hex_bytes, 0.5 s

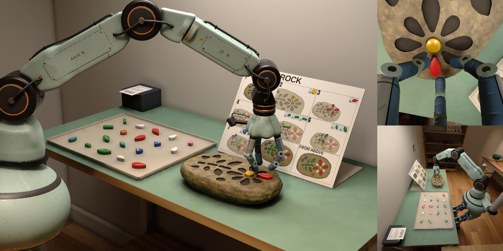R 199 659 1464, 0 100 0, 78 0 63, 34, tips 0 -25 147, 22 13 147, -22 13 147. Base. Camera 753, 0 35 94, 100 0 0

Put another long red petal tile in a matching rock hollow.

DDE7B57C980680CA92C24800800800800800800800800800800800800
